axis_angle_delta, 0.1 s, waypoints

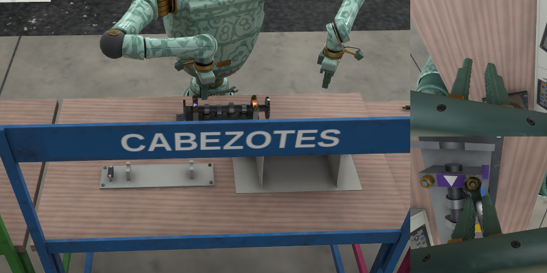R 374 -170 144, -1 0 -100, -100 5 1, 11. L 504 245 184, -1 -1 -100, 71 -70 0, 20. Base. Camera 1720 -679 1359, -66 25 -70, 35 94 1

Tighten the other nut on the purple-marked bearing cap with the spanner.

right position: 0.0 0.0 0.0; rotation: 0.00 0.45 0.89 0.6; gripper: 0.0
left position: 0.1 -0.1 -0.1; rotation: 0.08 -0.11 -0.99 0.4
base: 0.0 0.0 0.0
